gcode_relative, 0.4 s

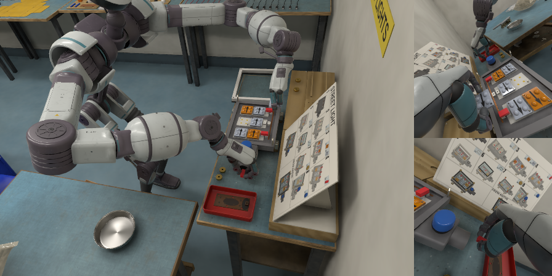R 751 -265 876, 0 0 -100, 100 4 0, 8, tips 22 43 153, 34 71 154, 9 72 154. L 787 76 938, 1 0 -100, -16 99 -1, 26, tips 24 -26 134, 25 -90 135, 9 -55 79. Base. Camera 995 -906 1769, -35 61 -71, 91 39 -12

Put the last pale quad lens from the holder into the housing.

T1 G91 G1 X0.0 Y0.0 Z0.0 A0.0 B0.0 C0.0 S0.0
T2 G91 G1 X-91.8 Y-47.3 Z-5.8 A-0.3 B0.0 C-0.4 S10.8
